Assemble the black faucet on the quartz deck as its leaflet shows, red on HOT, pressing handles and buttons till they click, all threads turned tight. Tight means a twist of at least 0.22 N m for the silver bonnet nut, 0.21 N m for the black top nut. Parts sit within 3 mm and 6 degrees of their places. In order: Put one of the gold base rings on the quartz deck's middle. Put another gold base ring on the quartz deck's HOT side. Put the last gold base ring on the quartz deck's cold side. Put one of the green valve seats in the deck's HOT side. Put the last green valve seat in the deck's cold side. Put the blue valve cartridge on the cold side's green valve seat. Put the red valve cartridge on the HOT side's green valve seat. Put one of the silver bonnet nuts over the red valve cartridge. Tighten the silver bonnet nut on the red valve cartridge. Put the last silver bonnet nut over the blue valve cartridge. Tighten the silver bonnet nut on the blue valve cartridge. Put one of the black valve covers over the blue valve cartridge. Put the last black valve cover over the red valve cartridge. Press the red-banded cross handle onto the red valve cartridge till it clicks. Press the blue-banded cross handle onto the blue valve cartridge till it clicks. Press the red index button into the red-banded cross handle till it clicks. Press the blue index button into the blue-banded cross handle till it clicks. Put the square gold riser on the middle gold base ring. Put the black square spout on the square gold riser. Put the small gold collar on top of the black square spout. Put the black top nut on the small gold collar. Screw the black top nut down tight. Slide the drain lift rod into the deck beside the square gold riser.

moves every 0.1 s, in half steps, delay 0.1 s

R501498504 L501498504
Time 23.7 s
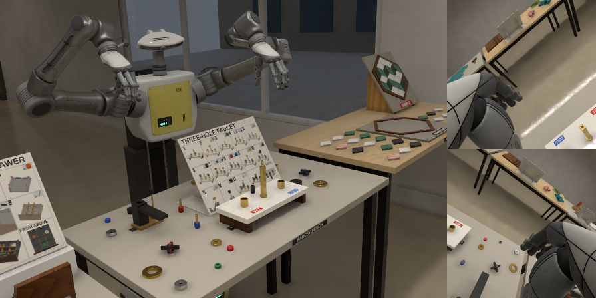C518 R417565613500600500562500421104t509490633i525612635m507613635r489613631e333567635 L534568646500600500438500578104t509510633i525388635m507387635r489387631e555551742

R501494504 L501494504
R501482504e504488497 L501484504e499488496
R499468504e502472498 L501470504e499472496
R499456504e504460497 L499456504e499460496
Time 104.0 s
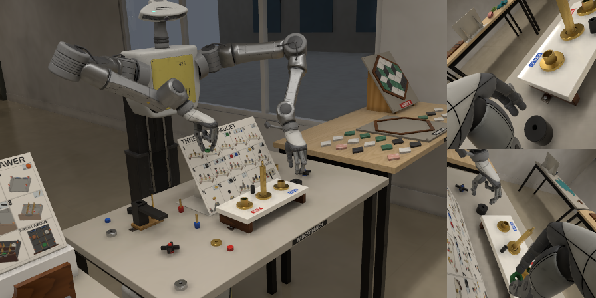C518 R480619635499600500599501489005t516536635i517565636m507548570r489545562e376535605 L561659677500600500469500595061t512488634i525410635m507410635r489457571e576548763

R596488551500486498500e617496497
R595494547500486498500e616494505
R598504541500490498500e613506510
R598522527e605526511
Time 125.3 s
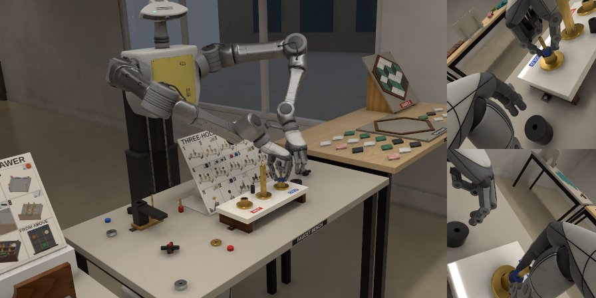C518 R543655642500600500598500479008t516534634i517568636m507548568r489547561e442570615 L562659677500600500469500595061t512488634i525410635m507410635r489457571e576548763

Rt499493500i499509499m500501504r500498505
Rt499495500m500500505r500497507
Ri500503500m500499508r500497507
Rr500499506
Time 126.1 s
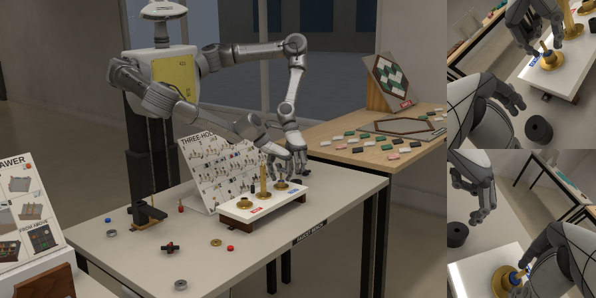C518 R543654642500600500598500479018t515527634i516576636m507548577r489543571e442569615 L562659677500600500469500595061t512488634i525410635m507410635r489457571e576548763

R493448493m500500502e497454494
R487442482500502500500e492450491
R478430465502504500500e473442484
R470422450502504500500e460432480
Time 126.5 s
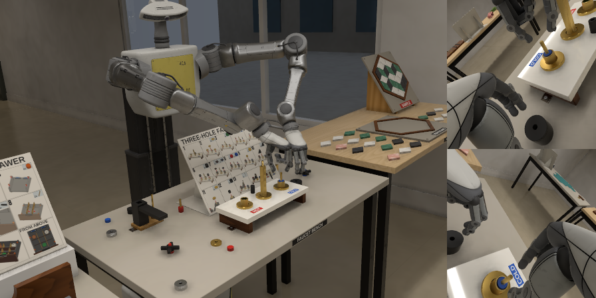C518 R542643640500600500598500479018t515527634i516575636m507547579r489543571e440560613 L562659677500600500469500595061t512488634i525410635m507410635r489457571e576548763

R465416445502504500500
R460414444504504499500
R458412444504504499500
R445424448504506501500
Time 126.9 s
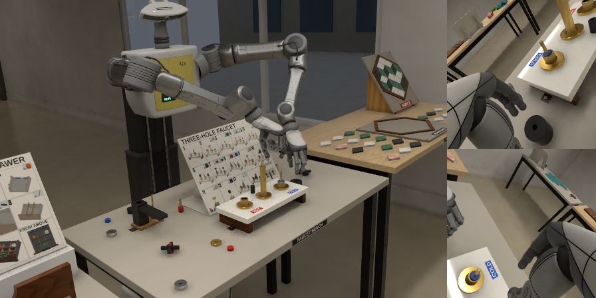C518 R536625628501600502597499475018t515527634i516575636m507547580r489543571e429546608 L562659677500600500469500595061t512488634i525410635m507410635r489457571e576548763

R428436455506510501500e427446488
R411454464508512499500e413462486
R397472476508512499500e400480486
R390490485508512499500e399492490
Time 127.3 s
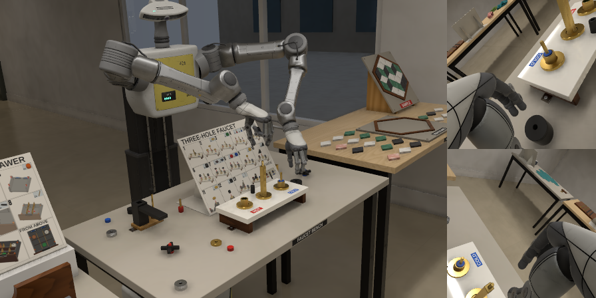C518 R521611619503600506595499469018t515527634i516575636m507547580r489543571e411534605 L562659677499600500469500595061t512488634i525410635m507410635r489457571e576548763

R389496488508514499500e396500495
R389500492508514499500e397504501
R388502494510512498500
R390502494510512498500
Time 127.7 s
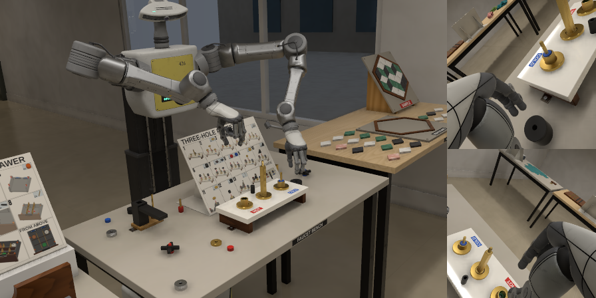C518 R498610616506599511591499459018t515527634i516575636m507547580r489543571e387534604 L561659677500600500469500595061t512488634i525410635m507410635r489457571e576548763

R390504494508512499500
R390512498508512499500
R393524505508512497500
R405544515508512497500
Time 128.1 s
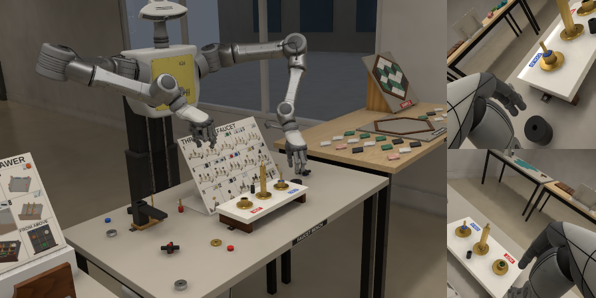C518 R474611615510598516587499451018t515527634i516575636m507547580r489543571e362535609 L561659677500600500469500595061t512488634i525410635m507410635r489457571e576548763

R421566527506510499500
R439582536504506499500
R456590542504504499500e486548498
R465592544504504499500
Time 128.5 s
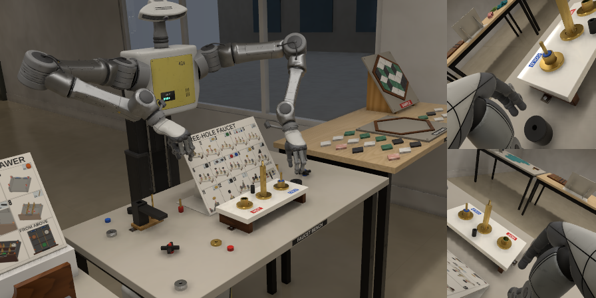C518 R457624620513597518583499445018t515527634i516575636m507547580r489543571e347542615 L561659677500600500469500595061t512488634i525410635m507410635r489457571e576549763

R467594546504504499500
R467592544
R468586542502502500500
R474572537502504498500
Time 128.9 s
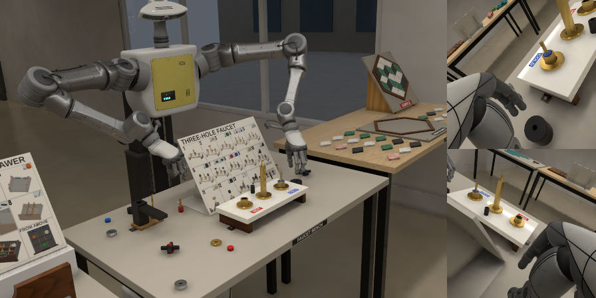C518 R450644629514597520582500443018t515527634i516575636m507547580r489543571e345556614 L561659677500600500469500595061t512488634i525410635m507410635r489457571e576548763

R480554528e500540500
R487532518e504522499
hold
hold
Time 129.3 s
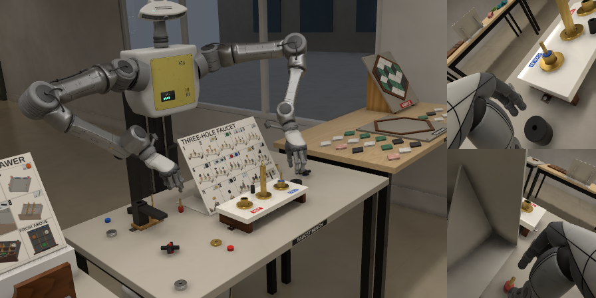C518 R445657635516597520581499441018t515527634i516575636m507547580r489543571e344565615 L561659677500600500469500595061t512488634i525410635m507410635r489457571e576548763

hold
hold
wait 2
R503500504
hold
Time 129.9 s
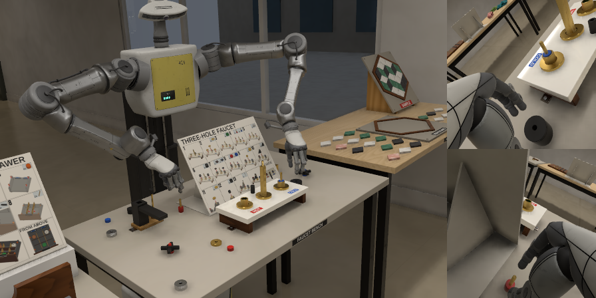C518 R445657635515597521581500441018t515527634i516575636m507547580r489543571e344566615 L561659677500600500469500595061t512488634i525410635m507410635r489457571e576548763

hold
hold
R509514494
R518528487
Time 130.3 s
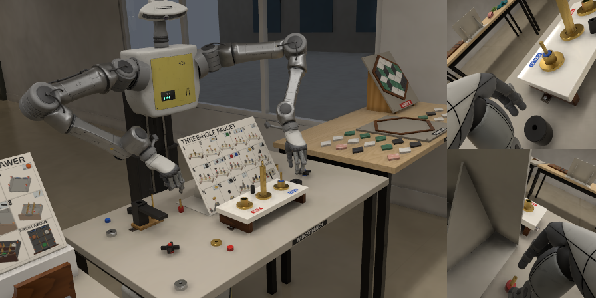C518 R446657635515597521581500441018t515527634i516575636m507547580r489543571e344566614 L561659677500600500469500595061t512488634i525410635m507410635r489457571e576548763

R516534487
R511530492
R504528499
R500528502
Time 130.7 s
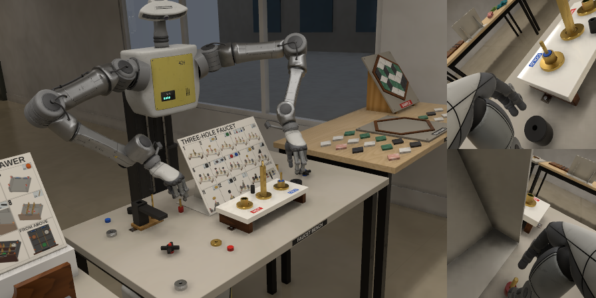C518 R449665633515597521581500441018t515527634i516575636m507547580r489543571e348572613 L561659677500600500469500595061t512488634i525410635m507410635r489457571e576548763

R498528502
R498528502
R498528502
R500524502
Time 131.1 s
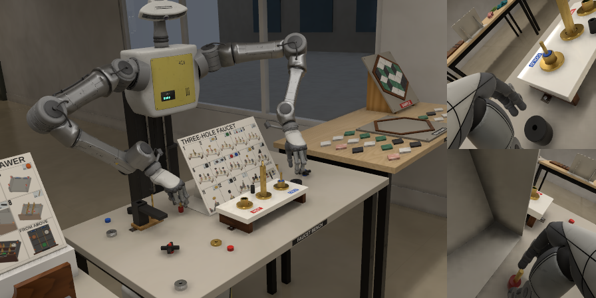C518 R449671633515597521581500441018t515527634i516575636m507547580r489543571e349577614 L561659677500600500469500595061t512488634i525410635m507410635r489457571e576548763

R500514502
R498504502
hold
hold
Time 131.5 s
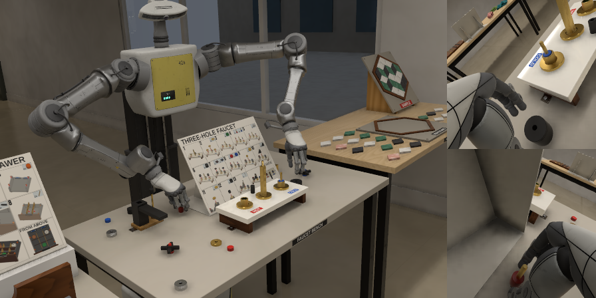C518 R449674633515597521581500441018t515527634i516575636m507547580r489543571e349580614 L561659677500600500469500595061t512488634i525410635m507410635r489457571e576548763

Rt500502500i500497500
Rt501505500i500494500
Ri500494500
Rt501504500i501493500
Rt501504500i501493500
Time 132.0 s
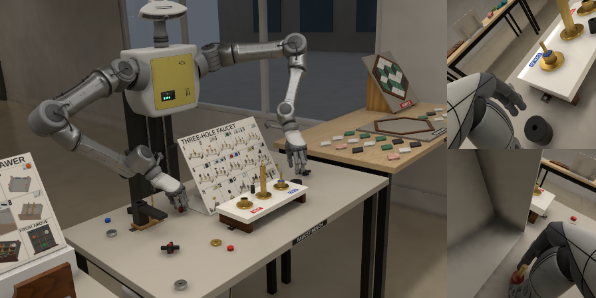C518 R449674633515597521581500441011t515531634i516570636m507547580r489543571e349580614 L561659677500600500469500595061t512488634i525410635m507410635r489457571e576548763

Ri501493499
Rt500501500i500497499
Rt500504499i500495498
Rt501509497i501491497m500500497r500500497
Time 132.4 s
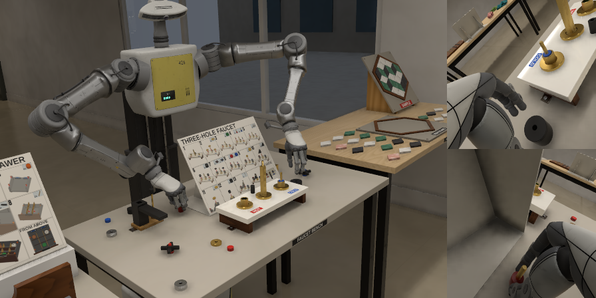C518 R449674633515597521581500441008t516532635i517565636m507547580r489543571e349580614 L561659677500600500469500595061t512488634i525410635m507410635r489457571e576548763

Rt501512496i502488496
R500496502t501511497m500500496r500500497
R500482502t501511497m500500497r500500497e507482491
R500466498t501511497m500500497r500500497
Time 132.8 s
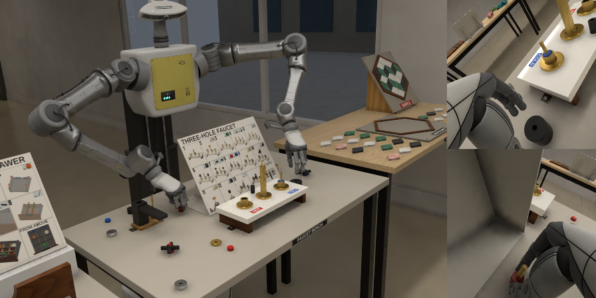C518 R449674633515597521581500441006t516534634i517564635m507548576r489543568e349580614 L561659677500600500469500595061t512488634i525410635m507410635r489457571e576548763

R498458490t501511497m500500497r500500497
R496452478t501511497m500500497r500501497
R496440460t501511497m500500497r500501497
R497430444t501511497m500500497r500501497
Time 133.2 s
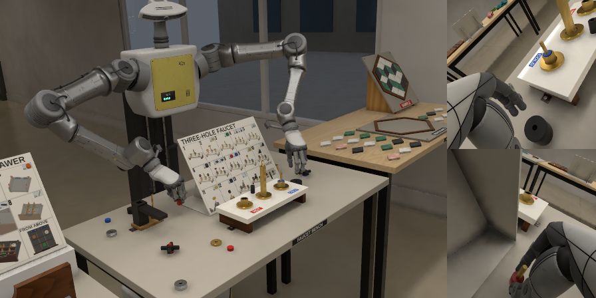C518 R449664629515597521581500441006t516534634i517564635m507548573r489544564e348572613 L561659677500600500469500595061t512488634i525410635m507410635r489457571e576548763

R500422435t501511497m500500497
R505420430t501511497m500500497r500501498
R521428430t501511497m500501497
R539440431t501511497r500502499e536446484
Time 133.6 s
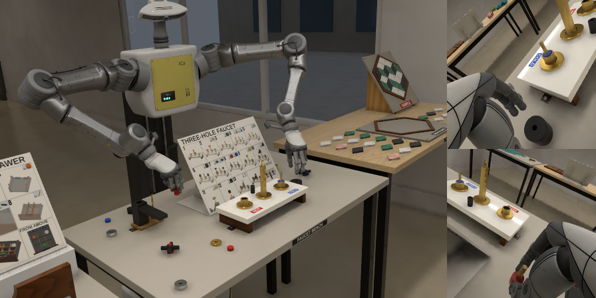C518 R449648614515597521581500441006t516534634i517564635m507548569r489545561e345556614 L561659677500600500469500595061t512488634i525410635m507410635r489457571e576548763

R562458435t501511497
R581474440t501511497
R591488449t501511497
R594496456t501511497
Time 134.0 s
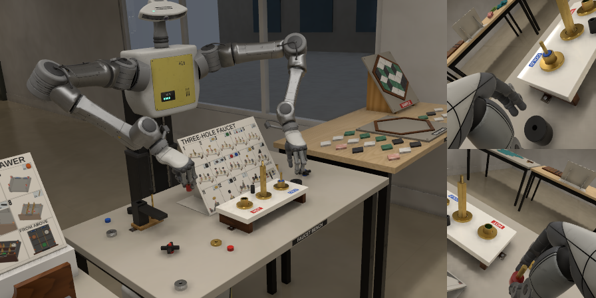C518 R464640600515596521581500441007t516534634i517564635m507549567r489547560e356548609 L561659677500600500469500595061t512488634i525410635m507410635r489457571e576548763

R596500466t500511497
R600504478t500511497e608510476
R600510502t500511497e602518481
R597514525t500511497
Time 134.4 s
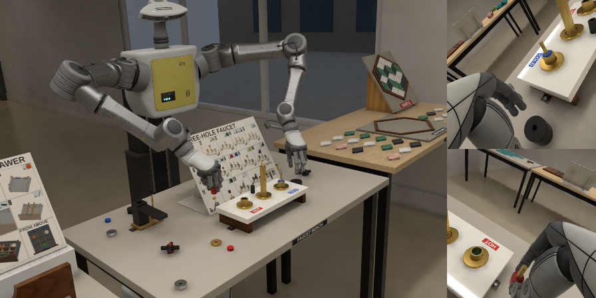C518 R485641592515596521581500441007t516534634i517564635m507549567r489547560e377549603 L561659677500600500469500595061t512488634i525410635m507410635r489457571e576549763

R586520545t500511497
R570524555t500511497
R548524547t500511497
R529522532t500511497
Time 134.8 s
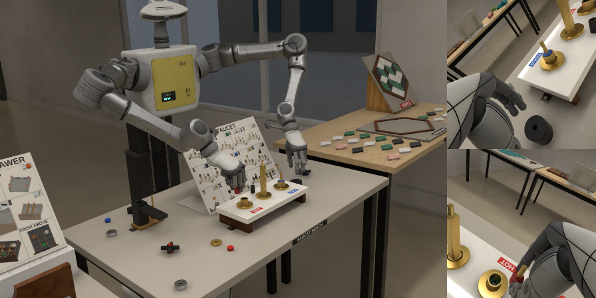C518 R503645601515597521581500441007t516534634i517564635m507549567r489547560e393556601 L562659677500600500469500595061t512488634i525410635m507410635r489457571e576548763

R513524516t500511497
R503524506t500511497
R498516502t500511497
Rt500511497
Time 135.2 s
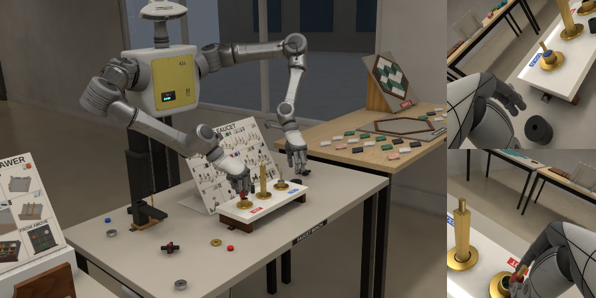C518 R506651604515597521581500441007t516534634i517564635m507549567r489547560e398563601 L561659677500600500469500595061t512488634i525410635m507410635r489457571e576548763

Rt500511497
Rt500511497
R498498502t500511497i501489497
R503500508t500511497
R508502513t501511497
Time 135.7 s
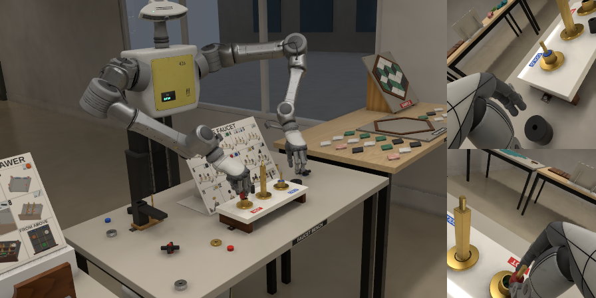C518 R506651604515597521581500441007t516534634i517564635m507549567r489547560e397564601 L561659677500600500469500595061t512488634i525410635m507410635r489457571e576548763

R506502511t501511497
R501502506t501511497
R498502502t500511497
R498504502t500511497
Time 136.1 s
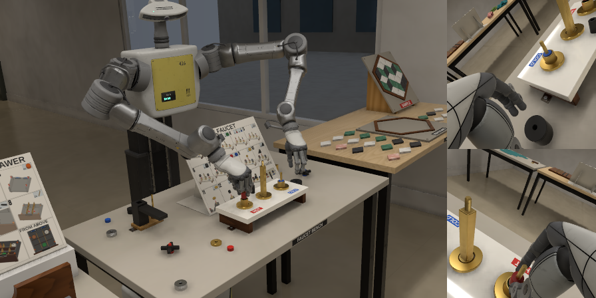C518 R508652606515597521581500441007t516534634i517564636m507549567r489547560e399565601 L562659677500600500469500595061t512488634i525410635m507410635r489457571e576548763

R498506502t500511497
R498506500t500511497
Rt500511497
Rt500511497
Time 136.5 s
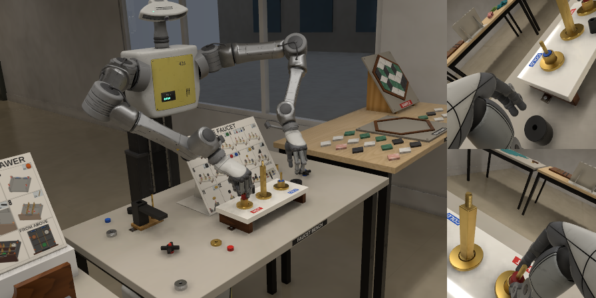C518 R508653606515597521581500441007t516534634i517564636m507549567r489547560e399566601 L561659677500600500469500595061t512488634i525410635m507410635r489457571e576548763

R498498502t500511497
Rt500511497
Rt500511497
R498502502t500511497e510496500
R498506502t500511497e508498501
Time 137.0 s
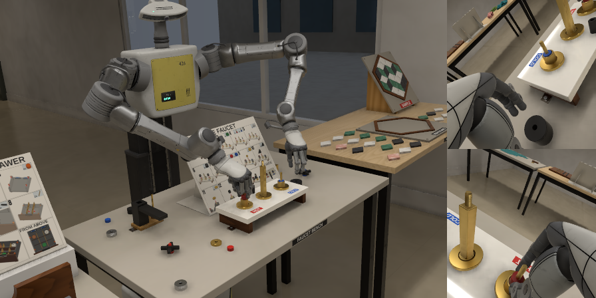C518 R508654606515597521581500441007t516534634i517564636m507549567r489547560e399566601 L561659677500600500469500595061t512488634i525410635m507410635r489457571e576548763

R498506500t500511497e506504501
Rt500511497e506504501
R498498502t500511497
Rt500511497
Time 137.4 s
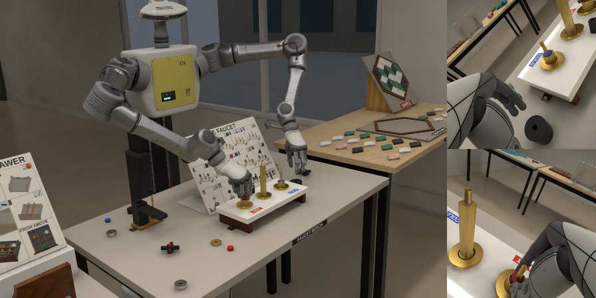C518 R508655605515597521581500441007t516534634i517564636m507549567r489547560e400566601 L561659677500600500469500595061t512488634i525410635m507410635r489457571e576548763

Rt500508498i502492498
Rt500503499i501497499
Rt500499500i500501500
hold
Rt500499500i499501500
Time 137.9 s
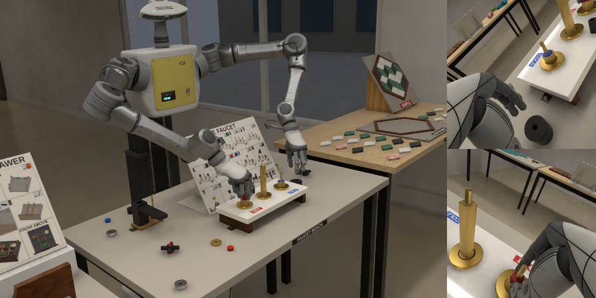C518 R508655606515597521581500441008t516533634i517565636m507549567r489547560e400566601 L561659677500600500469500595061t512488634i525410635m507410635r489457571e576548763

Rt500499500
Rt499497500i499503500
Rt499496500i499504500
Rt500498500
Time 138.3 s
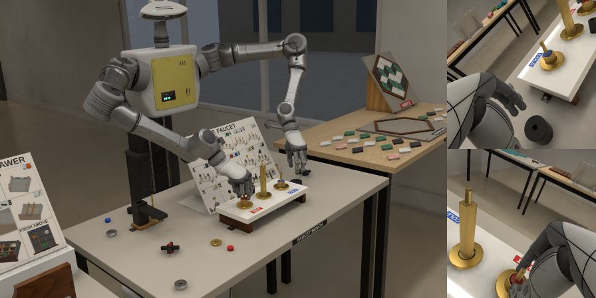C518 R508655606515597521581500441010t515531634i516567636m507549567r489547560e400566601 L561659677500600500469500595061t512488634i525410635m507410635r489457571e576548763

Ri500504500m500499505r500498505
hold
Rm499499508r500499506
R498496500r500499506
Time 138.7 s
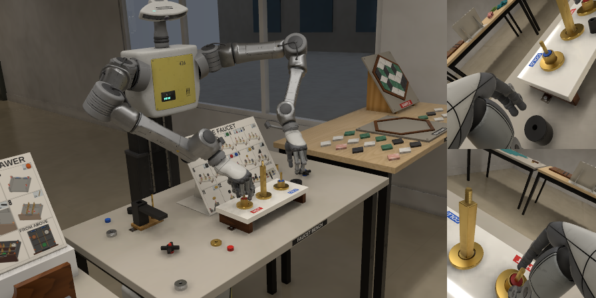C518 R508655606515597521581500441015t515529634i516572636m507548571r489545564e400566601 L561659677500600500469500595061t512488634i525410635m507410635r489457571e576548763

R498478500m500501504r500499505
R496460501m500500502r500499504
R492456491500502500500m500500502
R484466476498506502500m500500502
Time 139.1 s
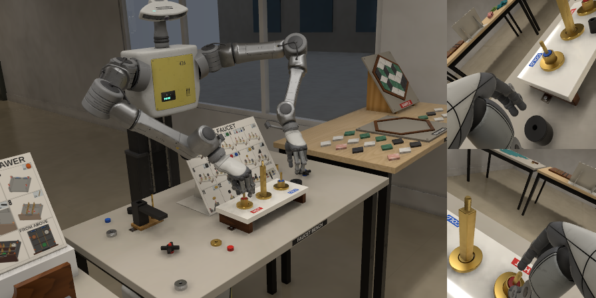C518 R507651605515597521581500441015t515529634i516573636m507548576r489544570e399563601 L561659677500600500469500595061t512488634i525410635m507410635r489457571e576548763

R470486450496512503500m500500502
R456506426495516505500m500500502
R449516413495518505500m500500502e482494499
R447518409495518505500
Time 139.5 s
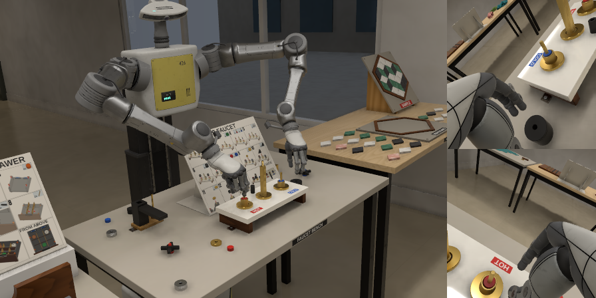C518 R501648595515597517576500435015t515529634i516573636m507547579r489544571e394559601 L561659677500600500469500595061t512488634i525410635m507410635r489457571e576548763

R447518409493518505500
R447518409493520507500
R447516409493520507500
R447516409493520507500e500504500
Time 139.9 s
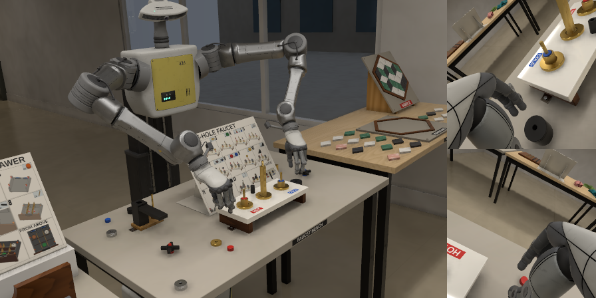C518 R490652574513599511566500425015t515529634i516573636m507547580r489544571e389559601 L561659677500600500469500595061t512488634i525410635m507410635r489457571e576548763

R447518409495520507500e508506499
R449516411495520505500e512508498
R449516409493520507500
R449514409493520507500
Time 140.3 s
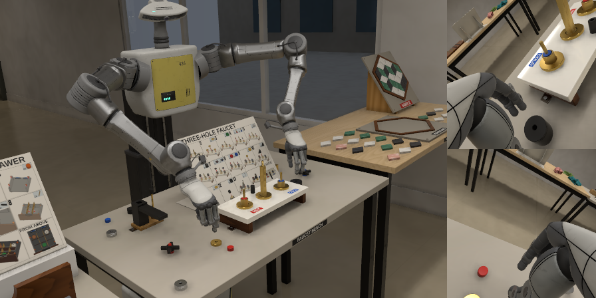C518 R478656554509599507554501416015t515529634i516573636m507547580r489544571e389560601 L561659677500600500469500595061t512488634i525410635m507410635r489457571e576549763

R449514411495520507500
R449516411495520507500
R452516415495518509500e547524500
R457516420495516507500e553524503
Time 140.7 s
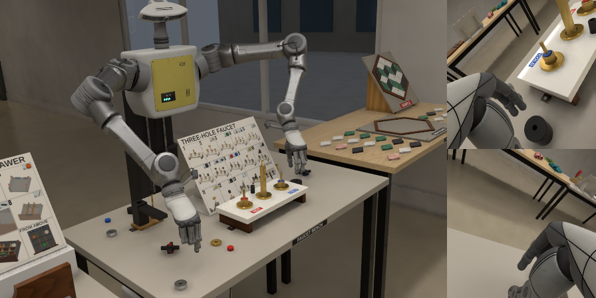C518 R467660533505600503541501409015t515529634i516573636m507547580r489544571e392562601 L561659677500600500469500595061t512488634i525410635m507410635r489457571e576548763

R465510437495514505500
R477506459495510505500
R487500482
R496498499
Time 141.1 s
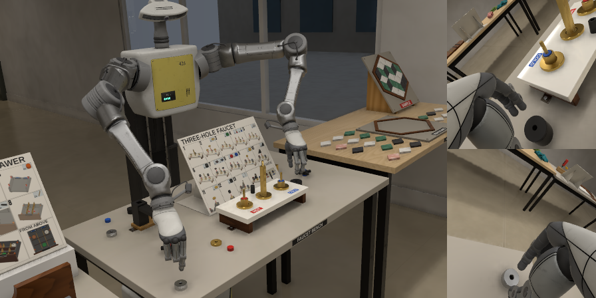C518 R459663518501600501531500405015t515529634i516573636m507547580r489544571e400566601 L561659677500600500469500595061t512488634i525410635m507410635r489457571e576548763

hold
hold
hold
hold
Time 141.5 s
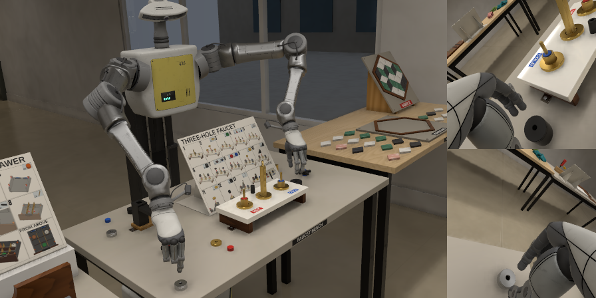C518 R458663518500600500531500405015t515529634i516573636m507547580r489544571e400567602 L561659677500600500469500595061t512488634i525410635m507410635r489457571e576548763

hold
R499498506
hold
hold
hold
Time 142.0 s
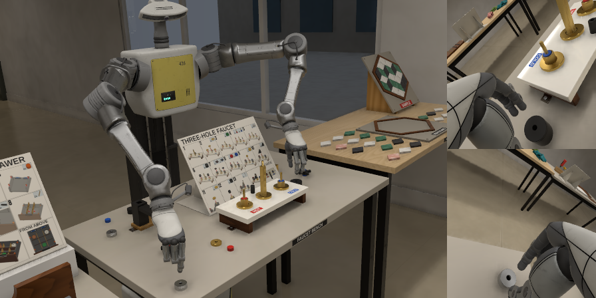C518 R458664518500600500531500405015t515529634i516573636m507547580r489544571e400567602 L561659677500600500469500595061t512488634i525410635m507410635r489457571e576548763

Rt500499501i500501500m500500501
Rt498491502i501511502m499501513
Rt496477502i501524502m498513536
Rt495467499i504532499m498543550
Rt495470497i508527497m499556541
Ri507516497m502550519
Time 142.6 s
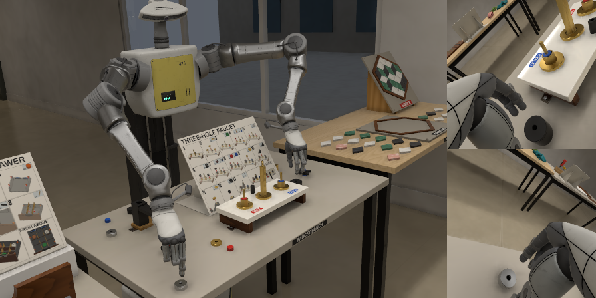C518 R458664518500600500531500405054t511508636i518596638m505560617r489544571e400567602 L561659677500600500469500595061t512488634i525410635m507410635r489457571e576548763

Ri505507498m502529503
hold
Ri501501500
R499498504t501505501i500495501m500495500
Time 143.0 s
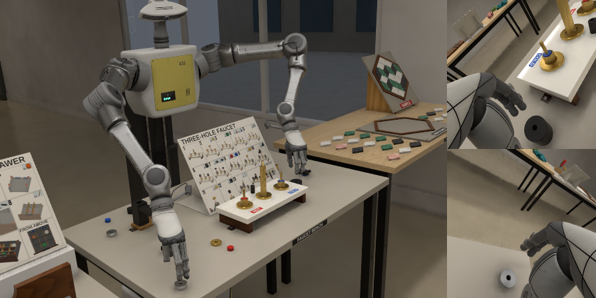C518 R458664518500600500531500405104t509490633i525612635m507611635r489544571e400567602 L561659677500600500469500595061t512488634i525410635m507410635r489457571e576548763

R498502502t501509501i500491501m500491500
R500504500t502511500i500489500m500488500
R500504500t502510500i500490500m500489500
R500504500t502509500i500490500m500489500
